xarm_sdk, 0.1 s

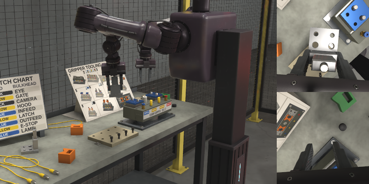R 551 -291 161, 0 0 -100, -70 -71 0, 38. L 448 87 204, 4 -17 -99, -76 -64 8, 48. Base. Camera -738 1449 657, 59 -77 -25, -79 -61 1
right.set_servo_cartesian([550.7, -290.6, 160.7, 180.0, 0.2, -44.7])
right.set_gripper_position(296)
left.set_servo_cartesian([447.5, 87.0, 204.2, 175.6, -8.9, -49.4])
left.set_gripper_position(369)
base.move(0.0, 0.0, 0.0)

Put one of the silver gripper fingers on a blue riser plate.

right.set_servo_cartesian([550.7, -290.9, 160.9, 179.9, 0.1, -44.8])
left.set_servo_cartesian([446.2, 30.5, 208.5, 175.2, -11.9, -59.3])
left.set_gripper_position(292)
